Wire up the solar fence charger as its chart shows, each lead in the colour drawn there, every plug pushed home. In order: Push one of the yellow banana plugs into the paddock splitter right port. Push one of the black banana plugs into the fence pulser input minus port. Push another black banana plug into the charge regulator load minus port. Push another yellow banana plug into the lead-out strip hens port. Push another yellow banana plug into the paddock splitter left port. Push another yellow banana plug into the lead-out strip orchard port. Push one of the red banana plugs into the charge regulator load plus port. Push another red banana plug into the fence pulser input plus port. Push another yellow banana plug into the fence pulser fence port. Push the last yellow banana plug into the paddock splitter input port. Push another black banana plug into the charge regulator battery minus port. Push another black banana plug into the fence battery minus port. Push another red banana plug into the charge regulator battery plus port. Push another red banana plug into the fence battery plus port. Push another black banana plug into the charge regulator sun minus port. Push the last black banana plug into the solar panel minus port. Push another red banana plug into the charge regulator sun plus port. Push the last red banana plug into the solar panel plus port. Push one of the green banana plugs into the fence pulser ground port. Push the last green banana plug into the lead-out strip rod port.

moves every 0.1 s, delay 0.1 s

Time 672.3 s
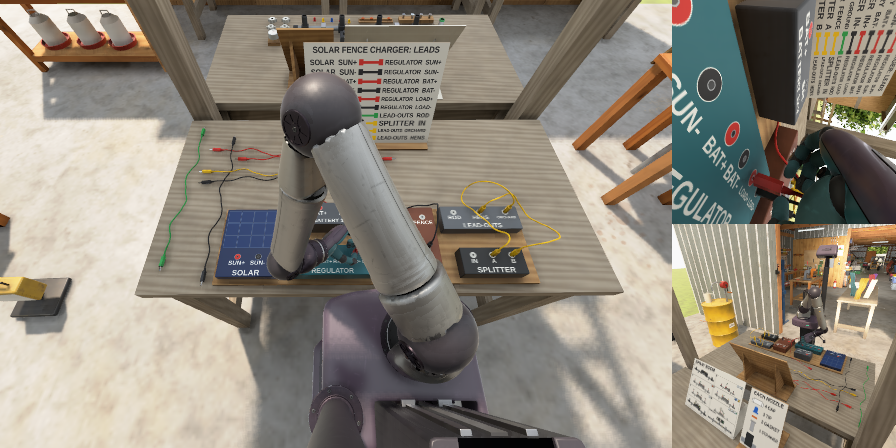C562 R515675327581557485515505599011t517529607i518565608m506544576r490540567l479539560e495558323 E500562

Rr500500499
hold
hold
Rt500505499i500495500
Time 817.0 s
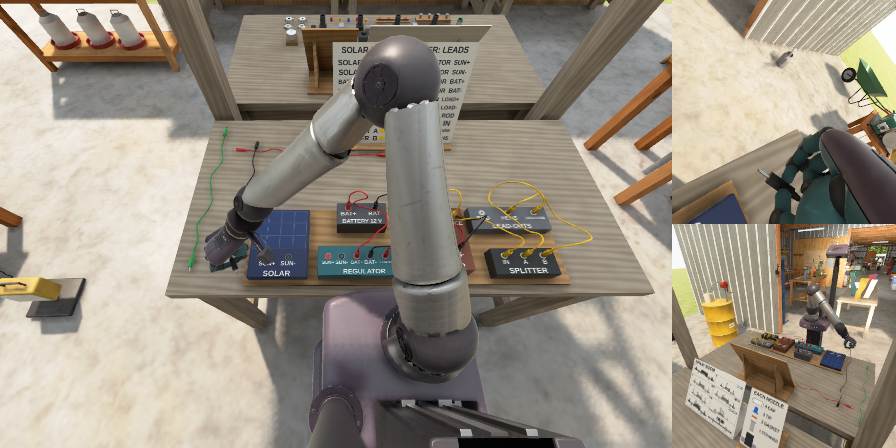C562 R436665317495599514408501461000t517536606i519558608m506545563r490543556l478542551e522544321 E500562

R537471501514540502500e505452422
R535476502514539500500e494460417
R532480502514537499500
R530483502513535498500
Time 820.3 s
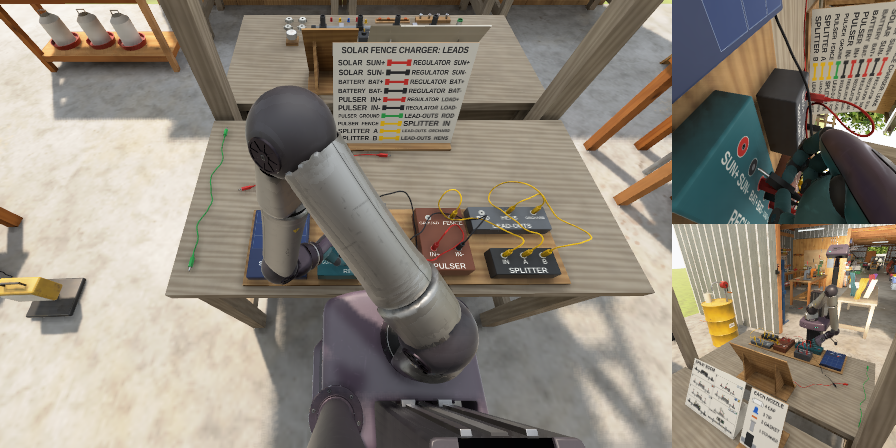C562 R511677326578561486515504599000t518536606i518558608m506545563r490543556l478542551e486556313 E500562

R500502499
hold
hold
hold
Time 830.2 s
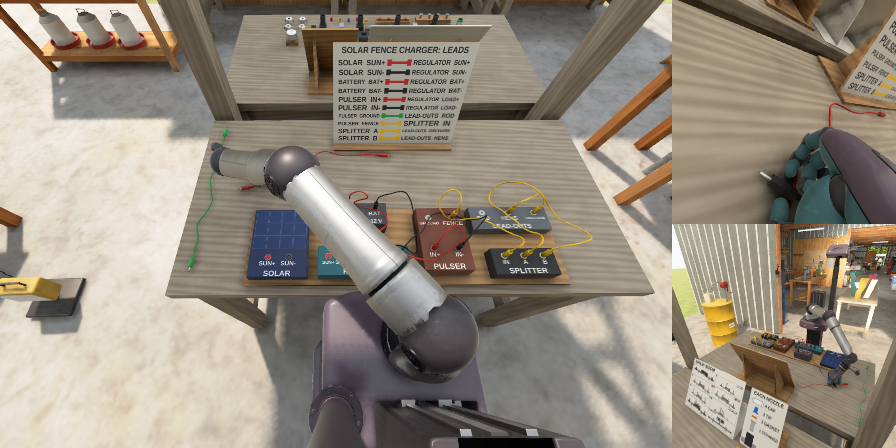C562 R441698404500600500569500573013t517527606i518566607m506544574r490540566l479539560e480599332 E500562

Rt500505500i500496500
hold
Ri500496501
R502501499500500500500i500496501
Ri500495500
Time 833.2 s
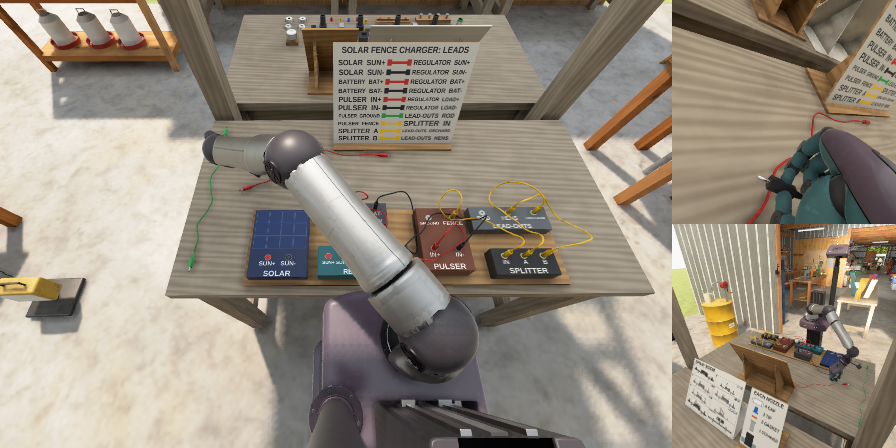C562 R442685402501600499568500573000t516535606i519555609m506545562r490543556l478542551e483587331 E500562

R520486452493494491500e501464485
R523483441490491486500e501462481
R525482436488489481500e499467480
R525483434486486475500e495476479
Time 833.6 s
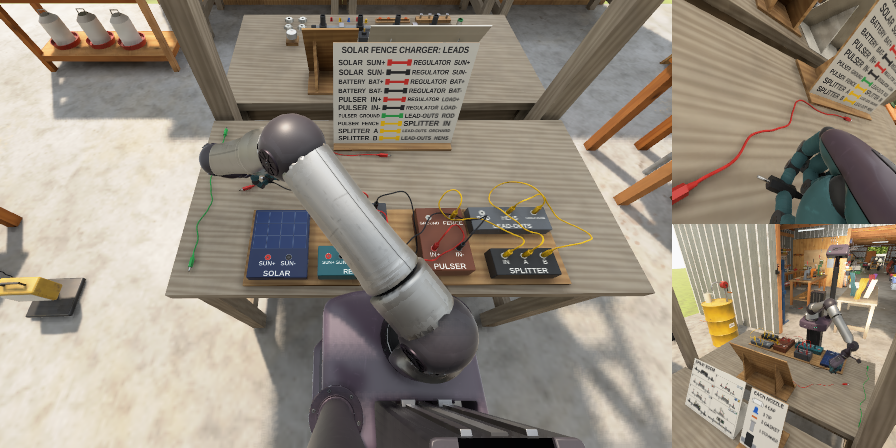C562 R449680384516598490561498579000t516535606i519554609m506545562r490543556l478542550e483574325 E500562

R525483432485485471500e490484478
R524483432486484468500e486490477
R524483431487484467500e483493475
R525484431489485468500e482494473
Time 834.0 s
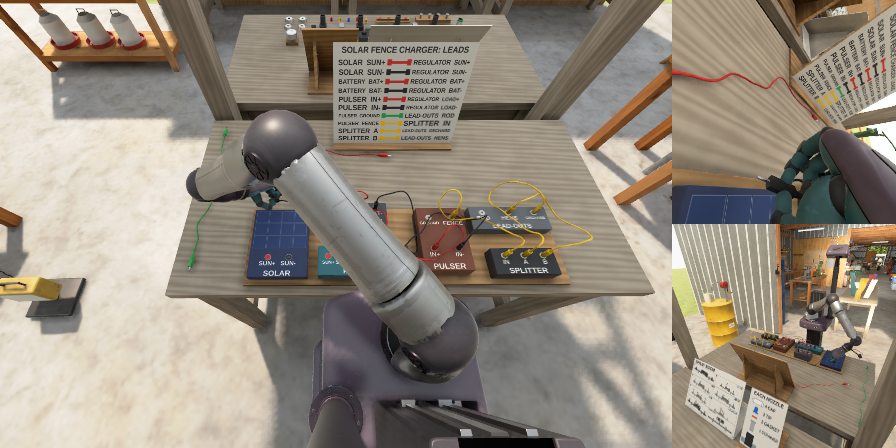C562 R458674361550584481544494590000t516535606i519554609m506545562r490543556l478542550e480568317 E500562

R526484431491487471500
R527485431493489475500
R526487434495491480500
R522498444497494486500
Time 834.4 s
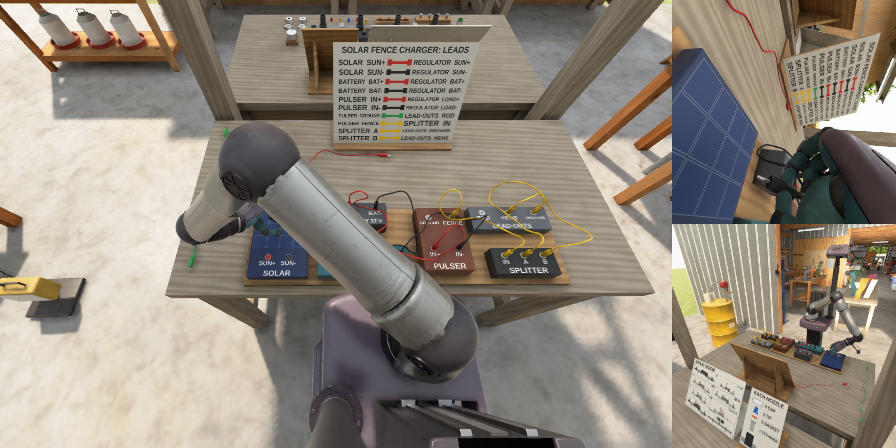C562 R467669338575564484528491596000t516535606i519554609m506545562r490543556l478542550e475565309 E500562

R517509457499497491500
R511516474
R506518487499500498500e489513496
Re493509498
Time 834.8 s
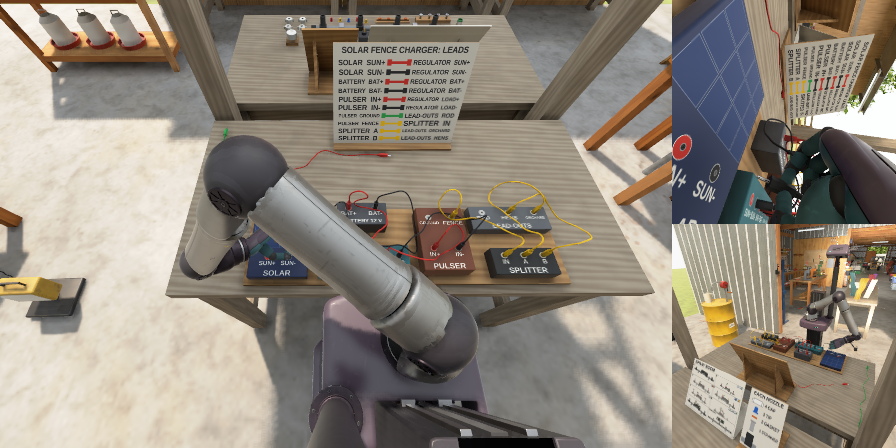C562 R472672327581557485525490596000t516535606i519554609m506545562r490543556l478542550e472567306 E500562

R501506499
hold
hold
hold
hold
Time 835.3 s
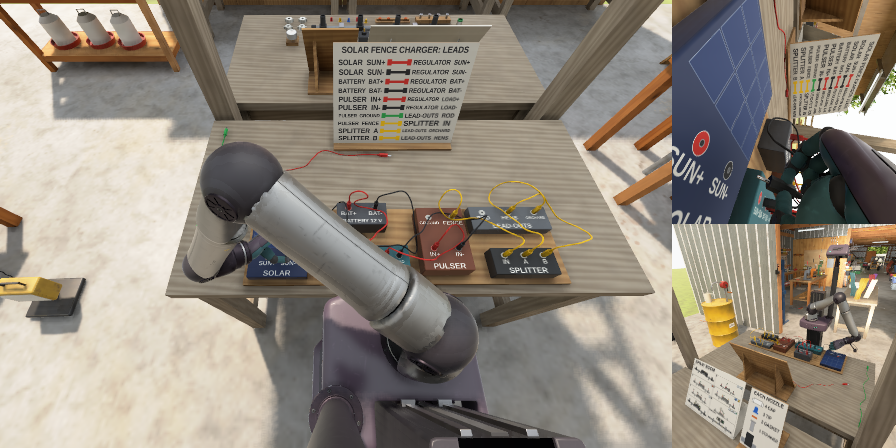C562 R472674327581557485525491596000t516535606i519554609m506545562r490543556l478542550e471569305 E500562

hold
R504506500
R506512500
R506517500
R505517500
R503514500
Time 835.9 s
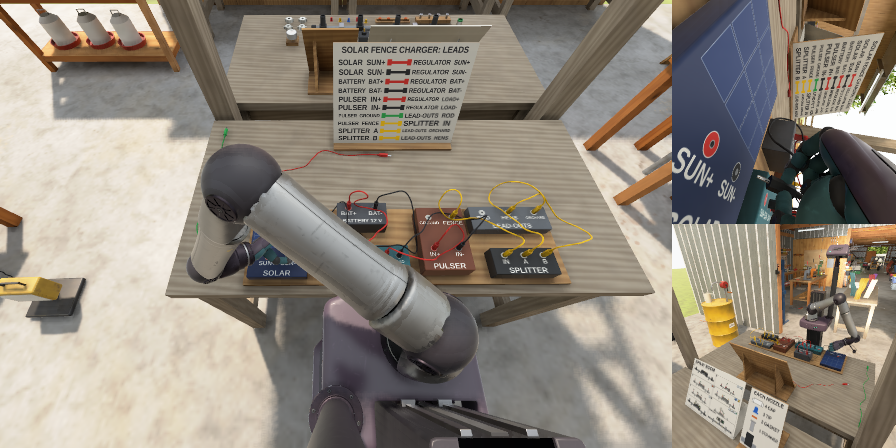C562 R473678327581557485525491596000t516535606i519554609m506545562r490543556l478542550e470572307 E500562

R502510500
R501506500
R501504499
hold
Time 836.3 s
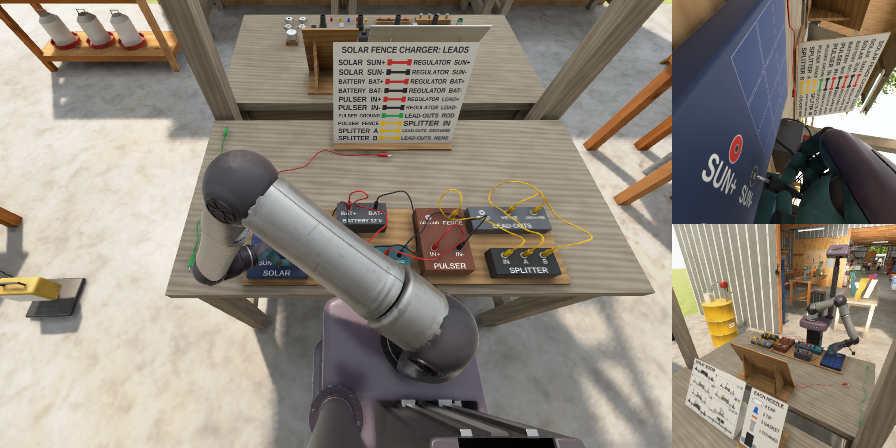C562 R474682328581557485525491596000t516535606i519555609m506545562r490543556l478542550e469574307 E500562

hold
hold
R499501499
R498501498
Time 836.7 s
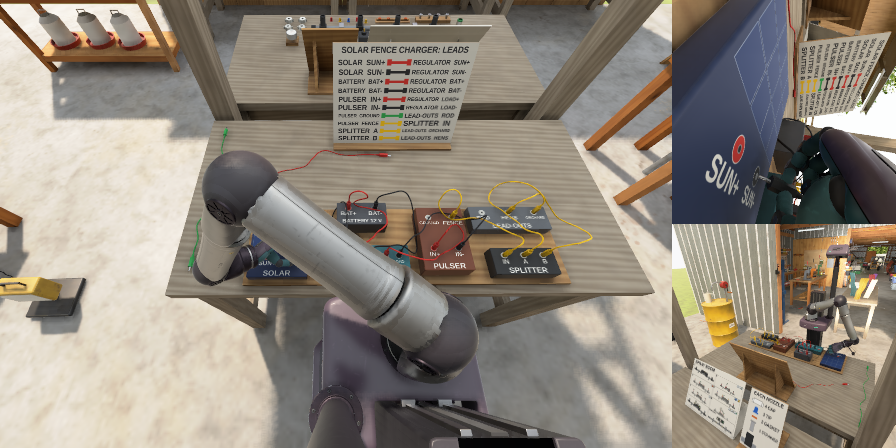C562 R474682328581557485525491596000t516535606i519555609m506545562r490543556l478542550e468574307 E500562

R497501497
R496500497
R495500497
R495500497
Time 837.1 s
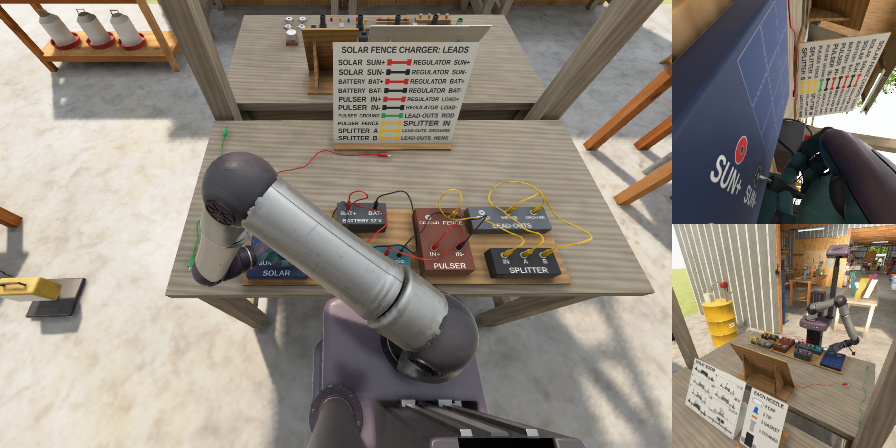C562 R472682327580558485525491596000t516535606i519555609m506545562r490543556l478542550e468575307 E500562

R494500498
R492500499
R491501500
R491501500
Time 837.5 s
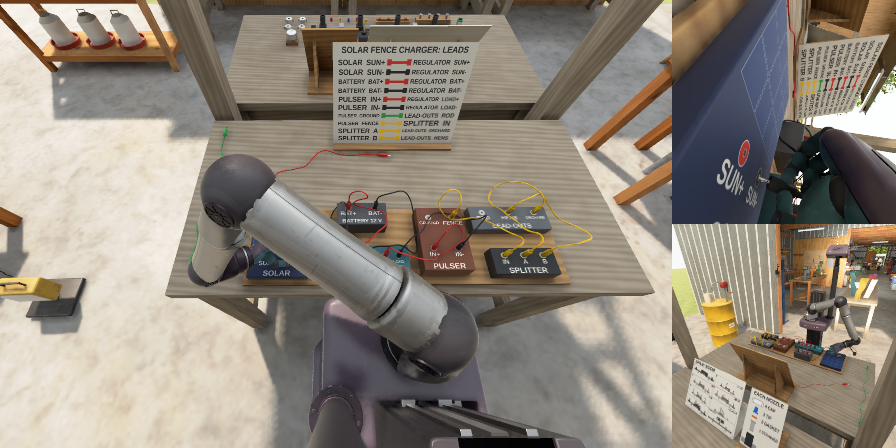C562 R470682327581557485525490596000t516536606i519555609m506545562r490543556l478542550e467576307 E500562

R490502500
R491503500
R493503499500499501500
R496502499
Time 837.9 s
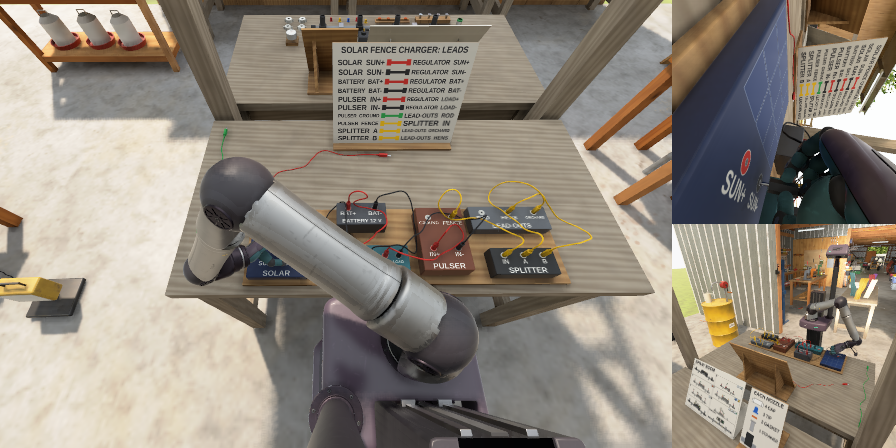C562 R468682328581557485525490596000t514536606i519555609m506545562r490543556l478542550e466577307 E500562

Rt507524483i507474479
hold
hold
hold
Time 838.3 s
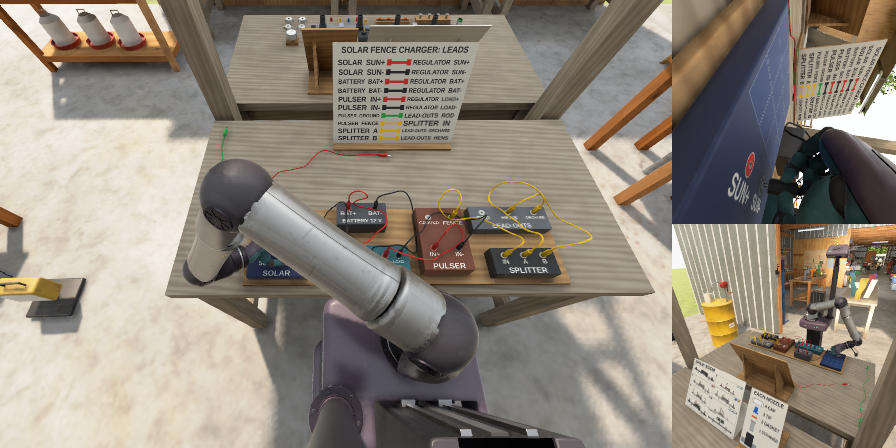C562 R468682328581557485525490596000t514536606i519555609m506545562r490543556l478542550e466577307 E500562

R496500498
R495501498
R496502498
R498504497
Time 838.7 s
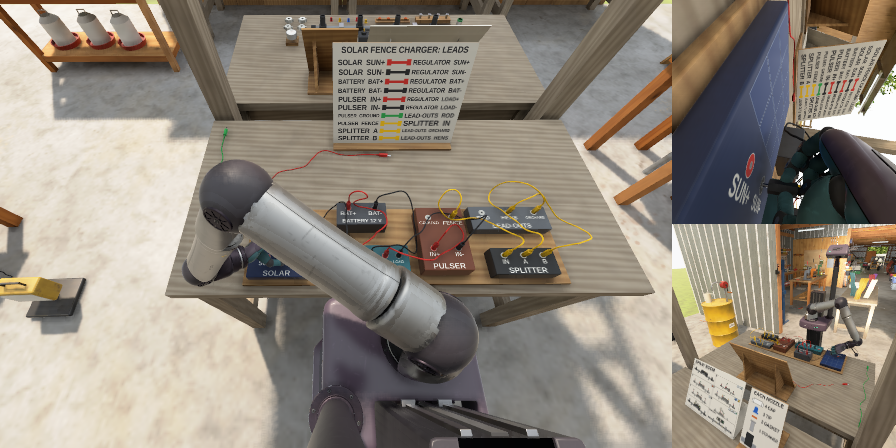C562 R467683328581557485525490596000t514536606i518555609m506545562r490543556l478542550e466578306 E500562

R499505497
R500507496
R499508496
R499509496
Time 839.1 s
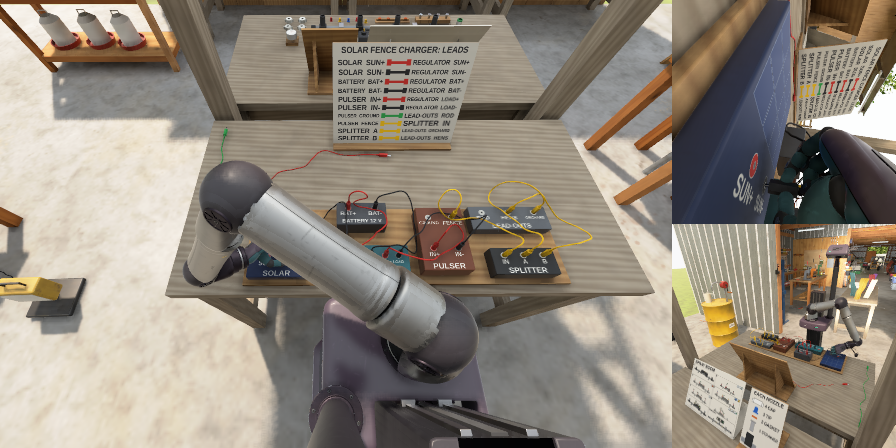C562 R467684328581557485525490596000t514536606i518555609m506545562r490543556l478542550e466578307 E500562

R498509496
R499507496
hold
hold
hold
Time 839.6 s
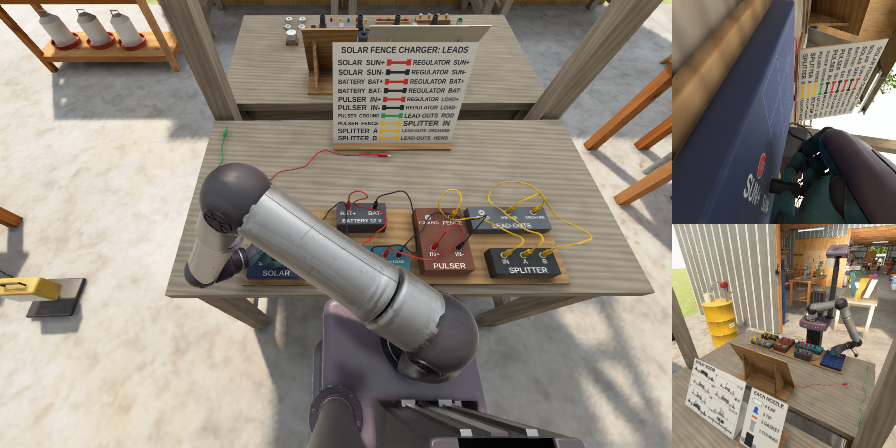C562 R467685328581557486525489596000t513536606i518555609m506545562r490543556l478542550e465579307 E500562

R499504496t507521486i506476481m500500501r500500501l500500501
R499502496t506511495i503488491m500499505r500499502l501499503
R500501496t504496499i500505497m500499509r500499505l501497507
R500500496t503491502i499511499m500499507r500498505l501498507
R501499497t503489503i499511499r500499505l500499505
R502497498t501493501i499508500m500500503r500499504
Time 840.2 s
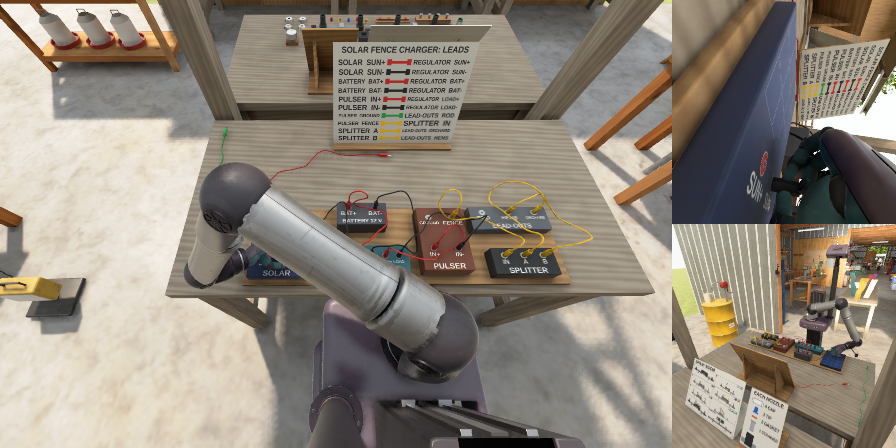C562 R467685327580558485525490596008t517530606i518564608m506543571r490541561l479539558e466579306 E500562

Rt500498499i499502500m500500503r500499505l500500501
Rt500501499i500499500m500500504r500500505
Rm500501504r500500506
hold
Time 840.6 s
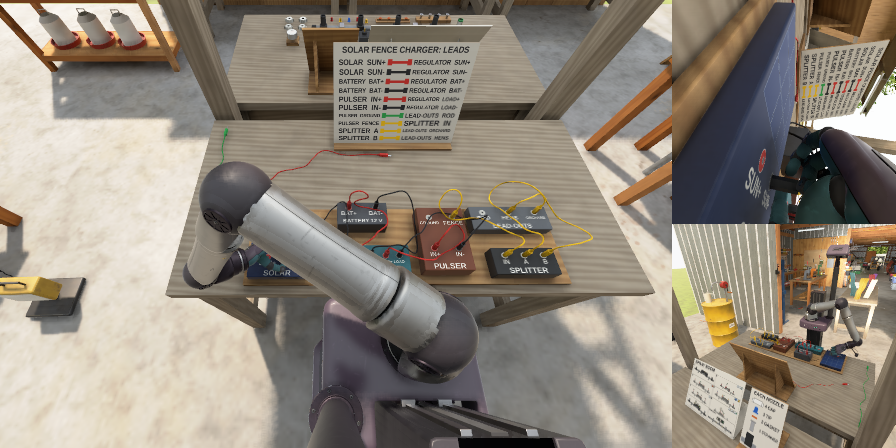C562 R467684327581557485524491597014t517526606i517568608m506543574r490540566l478539559e466578306 E500562

Rr499500503
Rm499501502r499500501
R500497501t500501500i500498500m499500500r500500498
R495492503t500504499i501496499m500500497r500500497l501500499
R491484504t499500500i500499500m501500500l500500501e501493496
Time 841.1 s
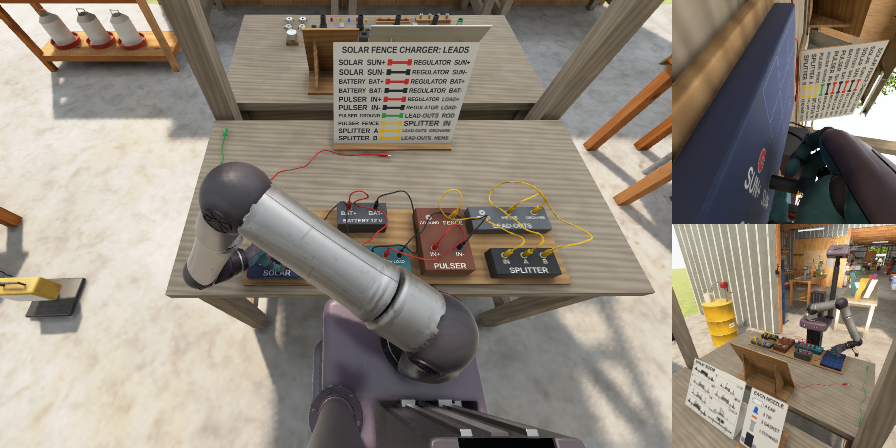C562 R467684327581557485524490597013t518528606i517566607m506543575r490540568l478539559e466578306 E500562

R489475504t500499500i500501500r500500498e503487495
R491461503500499501500m500500501e510474493
R494446502501498504500e519460491
R495438507501496507500
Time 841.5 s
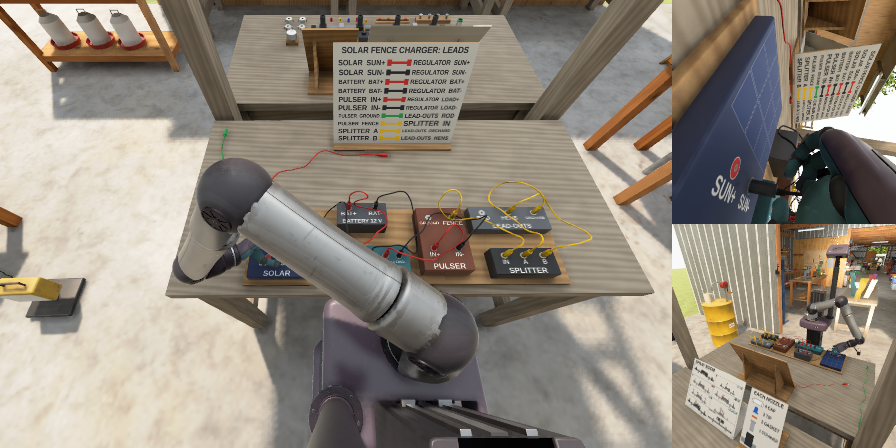C562 R463675328580558486524491597013t517527606i518566607m507543574r490540566l478539560e470570304 E500562

R492436517501494510500
R486446532501492512500
R480460548501490515500
R476475559501488518500
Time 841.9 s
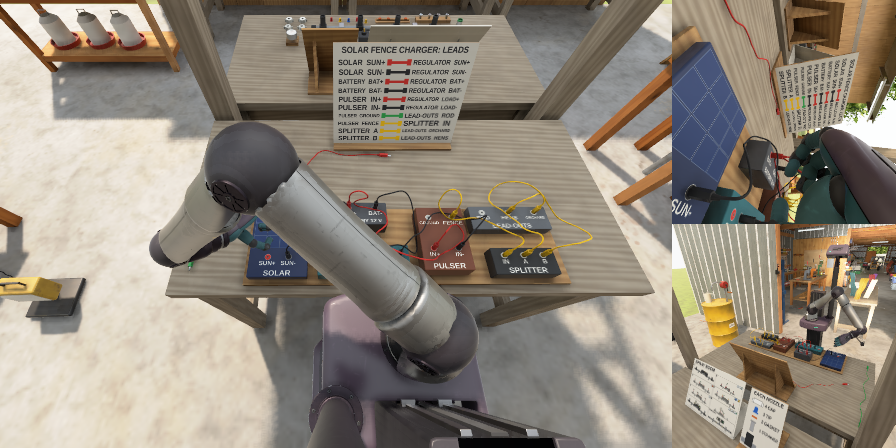C562 R459655336573567492518492598013t517527606i518567607m506543574r490540566l478539560e481555303 E500562

R474484565501486521500e524485512
R473491567500485524500e525487514
R473495568499484526500e526490517
R473499568497483527500
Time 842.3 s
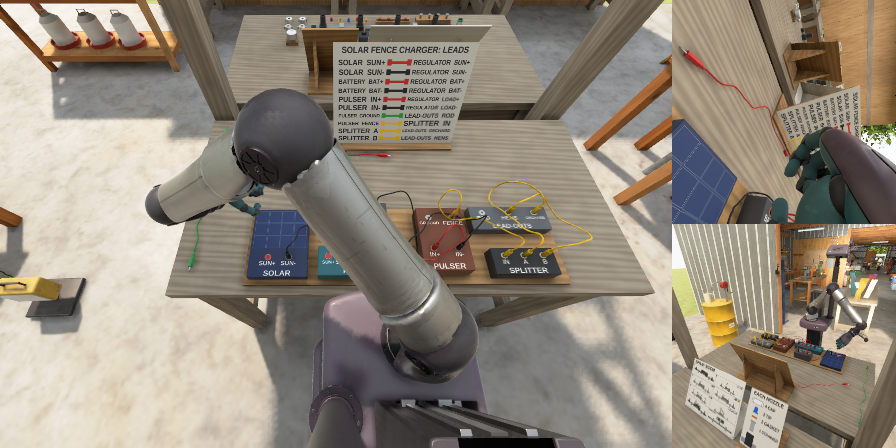C562 R450651358555583502504495600013t518527606i518567607m506543574r490540566l478539560e489551308 E500562

R474504568496483527500
R475513567496484526500
R476523565496486525500
R478536557495488522500
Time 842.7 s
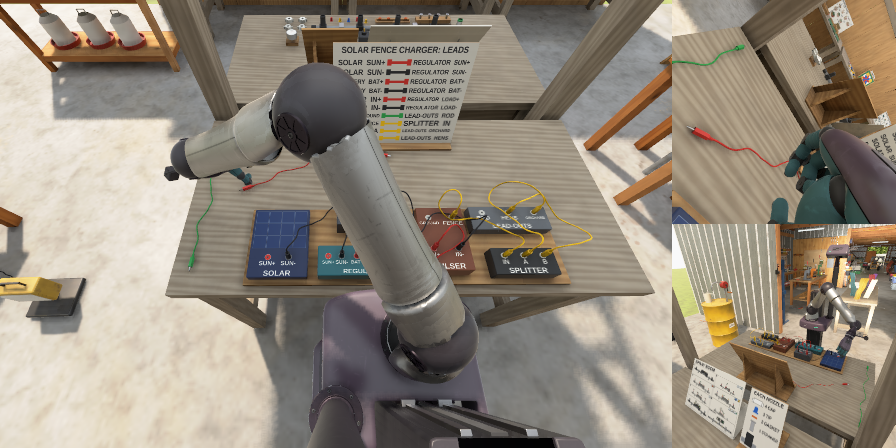C562 R439653382528596506486498599013t518527606i518567607m506543574r490540566l478539560e497553319 E500562

R483550545495489519500e503537538
R489559531496491515500
R495561516497493512500
R499553506497495509500
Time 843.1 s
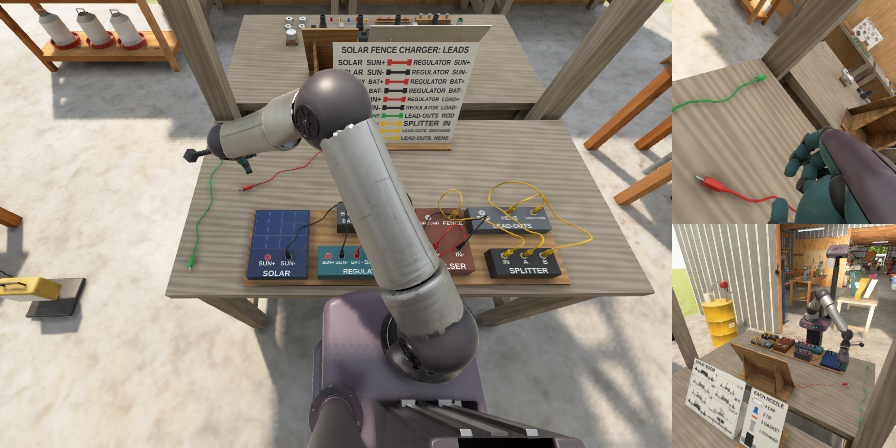C562 R433670396507600502474499597013t518527606i518567607m506543574r490540566l478539560e498565330 E500562

R501541500498497506500
R501525499499498504500
R501512499
hold
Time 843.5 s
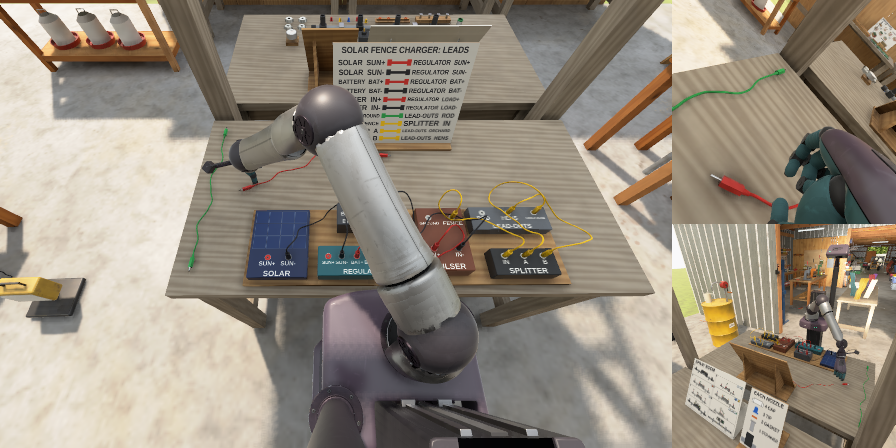C562 R433683398500600500471500596013t518527606i518567607m506543574r490540566l478539560e496571333 E500562

hold
hold
R497503497
R493507496500499500500
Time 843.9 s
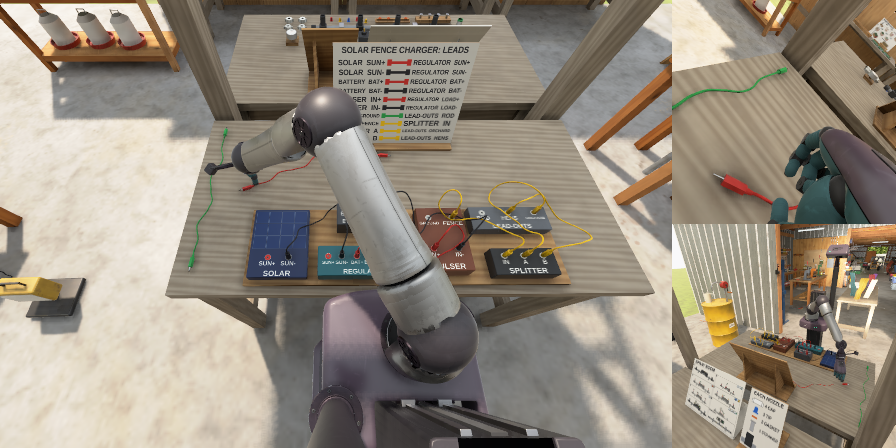C562 R432684397500600500471500596013t518527606i518567607m506543574r490540566l478539560e496571333 E500562

R486516493500496500500
R482524492500494500500
R484531492500494500500e483526502
R489531495e484525501
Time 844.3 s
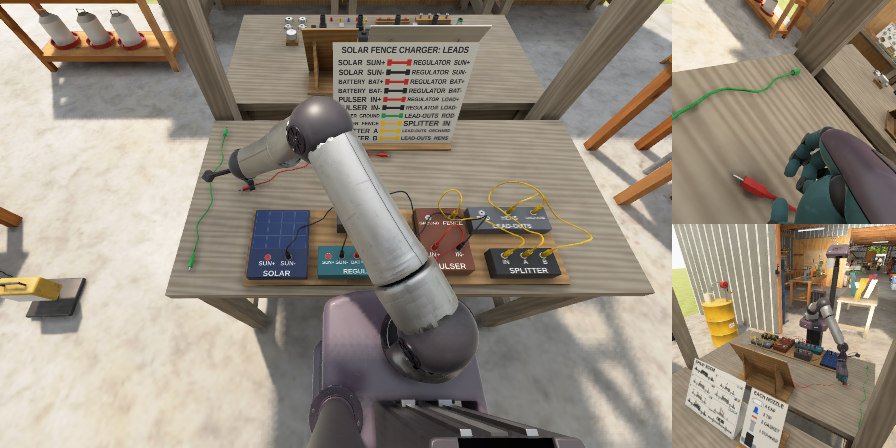C562 R427691395500600500465500594013t518527606i518567607m506543574r490540566l478539560e492578334 E500562

R495525497e487521501
R499517499e493514501
Re495508500
hold
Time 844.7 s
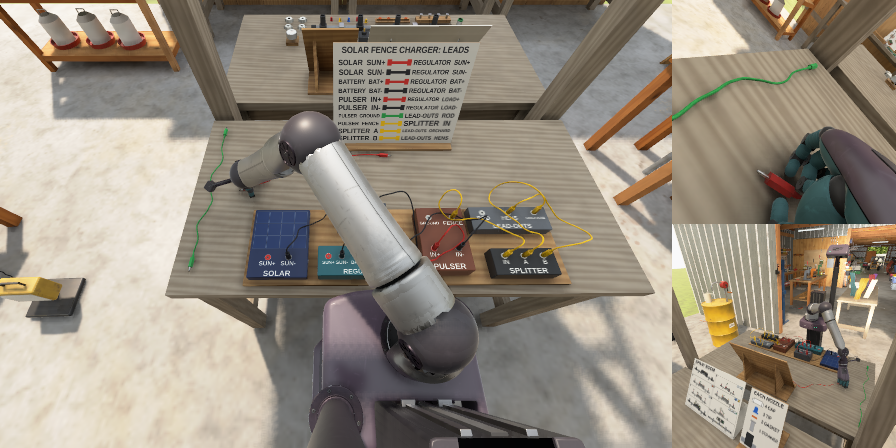C562 R425698395500600500464500593013t517527606i518566607m506543574r490540566l478539560e489583334 E500562

R501501498
hold
Ri500500501
hold
Rt500505501i500496501
hold
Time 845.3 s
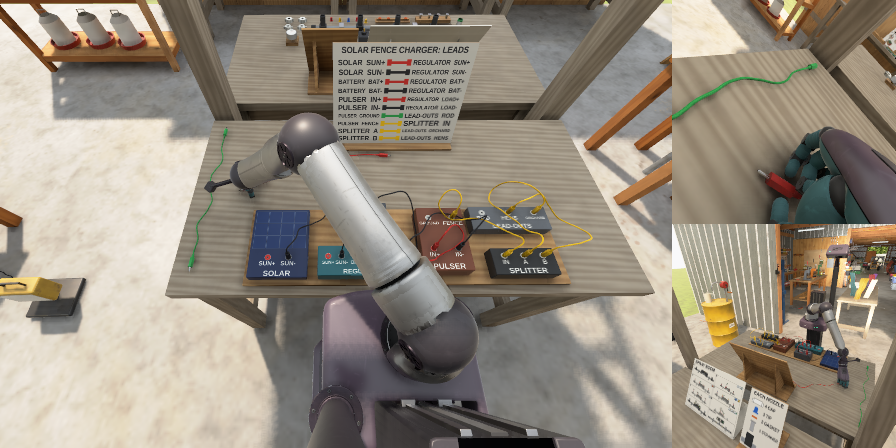C562 R425698395500600500464500593011t517528606i518566607m506543574r490540566l478539560e488583334 E500562

Rt500504500i500496500
Ri500495500
Rt500501500
Rt500498500i500496500
